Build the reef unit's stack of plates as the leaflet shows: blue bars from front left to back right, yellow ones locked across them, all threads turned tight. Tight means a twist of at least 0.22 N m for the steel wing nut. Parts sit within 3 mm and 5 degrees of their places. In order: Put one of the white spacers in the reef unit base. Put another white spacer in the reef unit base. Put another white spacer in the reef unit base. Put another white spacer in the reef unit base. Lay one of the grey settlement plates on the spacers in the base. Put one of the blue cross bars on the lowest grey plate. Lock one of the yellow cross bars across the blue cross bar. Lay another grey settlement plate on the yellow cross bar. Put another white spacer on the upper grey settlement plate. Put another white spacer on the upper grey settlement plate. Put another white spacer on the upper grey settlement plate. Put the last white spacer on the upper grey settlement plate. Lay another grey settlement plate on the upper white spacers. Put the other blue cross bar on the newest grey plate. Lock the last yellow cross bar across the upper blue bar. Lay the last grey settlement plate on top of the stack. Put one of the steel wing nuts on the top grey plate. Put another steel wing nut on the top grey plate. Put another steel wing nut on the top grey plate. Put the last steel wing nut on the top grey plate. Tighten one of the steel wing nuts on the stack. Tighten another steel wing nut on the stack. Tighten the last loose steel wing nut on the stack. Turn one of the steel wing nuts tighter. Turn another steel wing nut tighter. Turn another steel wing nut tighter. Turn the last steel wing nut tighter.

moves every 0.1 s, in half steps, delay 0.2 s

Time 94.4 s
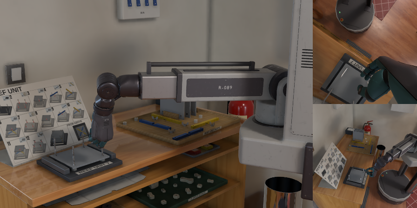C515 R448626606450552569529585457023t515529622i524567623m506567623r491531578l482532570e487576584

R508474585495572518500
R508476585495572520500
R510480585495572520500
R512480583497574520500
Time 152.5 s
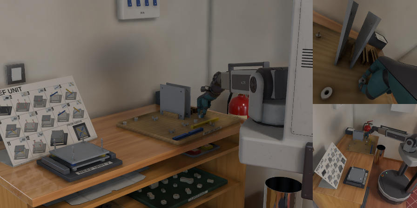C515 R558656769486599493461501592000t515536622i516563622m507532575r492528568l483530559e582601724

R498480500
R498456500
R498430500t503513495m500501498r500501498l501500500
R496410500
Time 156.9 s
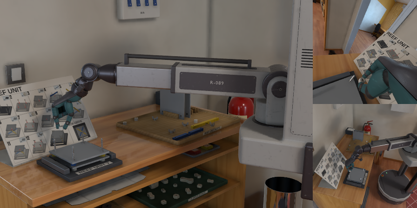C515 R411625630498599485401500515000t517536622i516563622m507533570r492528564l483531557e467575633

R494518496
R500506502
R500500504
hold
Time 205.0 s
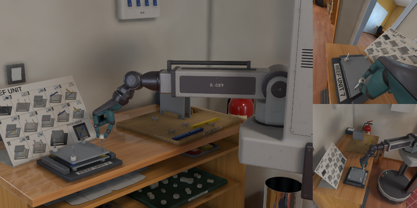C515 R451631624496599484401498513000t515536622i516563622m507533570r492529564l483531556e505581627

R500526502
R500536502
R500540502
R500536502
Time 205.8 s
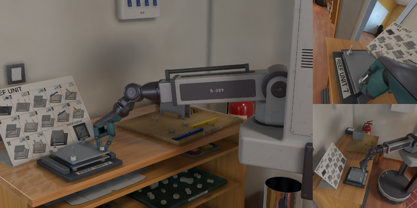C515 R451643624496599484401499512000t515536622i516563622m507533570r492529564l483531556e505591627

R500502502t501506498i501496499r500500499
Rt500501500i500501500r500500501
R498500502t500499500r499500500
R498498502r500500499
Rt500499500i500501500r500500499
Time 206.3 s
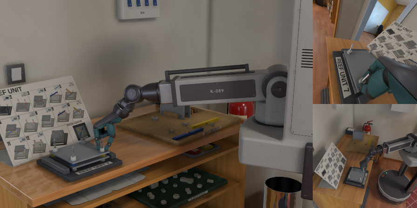C515 R451643624496599484401498512000t515536622i516564622m507533570r492528565l483531556e505591627

R500494502t500499500
R500482504t500495499i499505500m500500501r500500501
R500466504t500492499i499506500m500502505r500500504l500500505
R500452502t500493500i499504500m500501510r500502509l500499507
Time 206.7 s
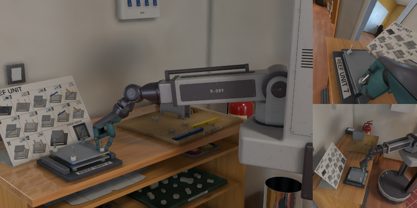C515 R451643624496599484401498512000t515534622i516565623m507533570r492528565l483531556e505591627

R500444502i500501500m500500509l499501507
R500452502m499502509r499502506l500501505
R500464502m499502507r499501505l500502507
R500482502m500502506l500501506
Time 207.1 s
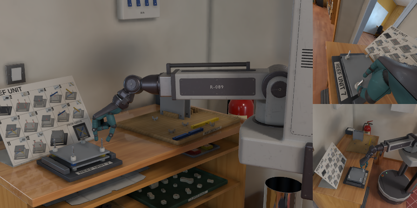C515 R451633625496599484401498513011t515526622i515570623m507534579r492530573l483530563e505583627

Rm500501503l500501502
Rl500501502
Rl500501502
hold
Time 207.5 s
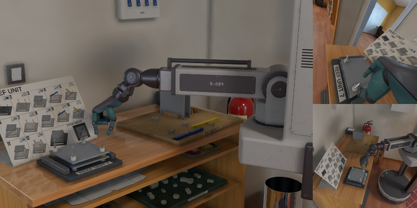C515 R451628625496599484401498513012t515526622i515570623m506536586r491531578l482532569e505579627

Rt500497501i500505501m500502504l500500501
Rt500486502i502516500m499513519
Rt500474501i504526498m498539534l500500501
Rt500470499i508527496m499559531
Rt500477498i506519496m501550517
Ri504509498m501533503
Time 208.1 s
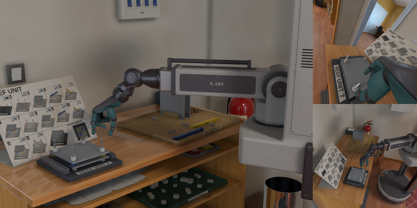C515 R451628625496599484401498513040t515513624i517585623m505550607r491531578l482532570e505579627

Ri502503499m501515499
Rm501507499
R500498506t500501500i500499501m501499500
R506494521500506500500t500505500i500495502m500494500
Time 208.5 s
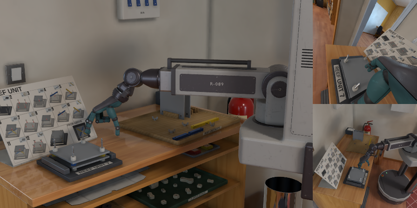C515 R451628625496599484401498513093t515491622i523603619m506601624r491531578l482532570e505579627

R513488541500514500500t501509500i500492502m500490500
R521484566500524498500t500511500i500490503m500489500
R528482584502530498500t500511500i500490502m500489500
R531480595502534498500t500511500i500492502m500489500
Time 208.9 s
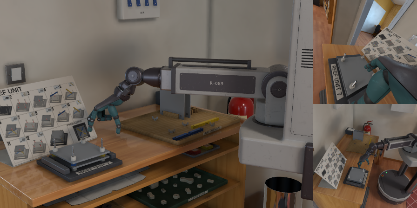C515 R452627627496599484401498516092t515493622i524600620m506600623r491531578l482532570e507578629

R533482597502536498500t500510500i500492501m500489500
R533482599504536496500t500509500i500491501m500489500
R533480601504536496500t500507500i500490500m500489500
R533480601502536498500t500506500i500491500m500489500
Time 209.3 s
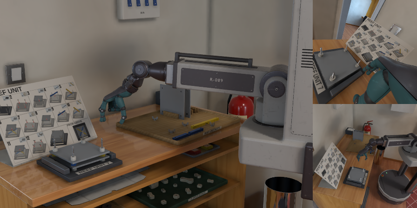C515 R459623648493599486409499541063t515508622i524587623m506585623r491531578l482532570e513575638

R533482599502536498500t500506500m500489500
R535482597504536496500t500506500i500494500m500494500
R535484597504536496500t500507500i500492500m500495500
R537484597502538496500t500507500i500491500
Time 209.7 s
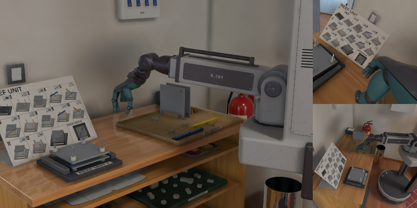C515 R466619667491599489421500561044t515516622i524577623m506573623r491531578l482532570e517571649

R539484597502538496500t500504500
R539486597502536496500t500505500
R541488597502538496500t500502499i500498499m500499499
R543490595502538496500t500504500i500500499m500500499
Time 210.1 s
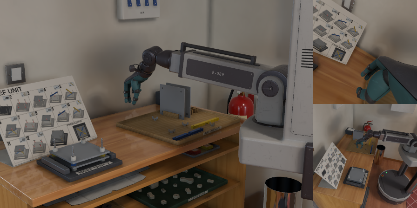C515 R474615688491599492441501581028t515524622i524568623m506566623r491531578l482532570e519567659

R545490594502538496500t500503500
R545490596502538496500i500501500m500501500
R547492596502538496500
R547494594502538496500
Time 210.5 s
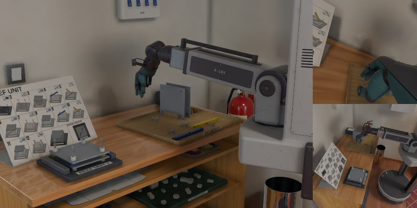C515 R484613709492600496466501594023t515527622i524565623m506565622r491531578l482532570e520565672

R549494592500540494500
R551494592500540494500
R551496592500540496500
R553496590500540496500
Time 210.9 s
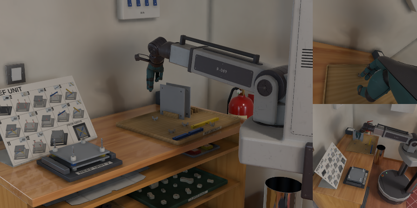C515 R496611732494600498498502600022t515529622i524566623m506566622r491531578l482532570e521563687

R555498590500538496500
R556500588500538496500
R556500588500540494500
R556500588500540494500
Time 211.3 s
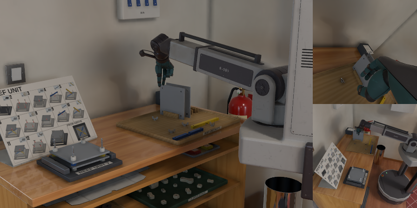C515 R507610749496600499524502597022t515529622i524566623m506566622r491531578l482532570e522562704

R556500586500538496500
R554500582500536496500
R548504576500534496500
R534516553500524496500
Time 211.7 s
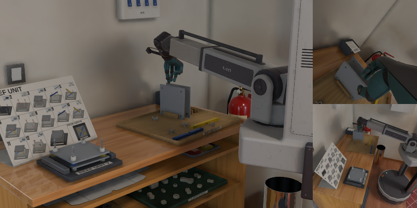C515 R521610770498600500554501584022t515529622i524566623m506566622r491531578l482532570e523562724

R518524527500512498500
R505516510
hold
hold
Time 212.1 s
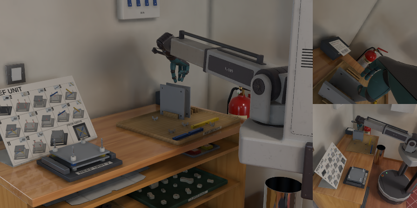C515 R529613782500600499569500573022t515529622i524566623m506566622r491531578l482532570e525564738

hold
hold
R498500498
R496500496
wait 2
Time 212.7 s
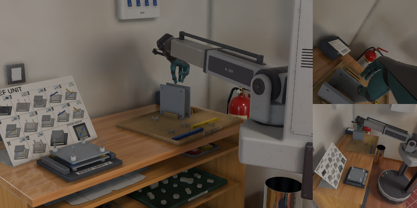C515 R530614783500600500569500573022t515529622i524566623m506566622r491531578l482532570e525565738

hold
R500516500500502500500
R502532500
R502538502
R500534502
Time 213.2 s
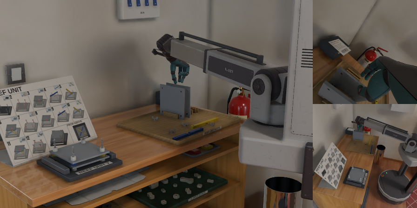C515 R529615782500600500569500572022t515529622i524566623m506566622r491531578l482532570e525566738

R498532500
R498526500
R498516500
hold
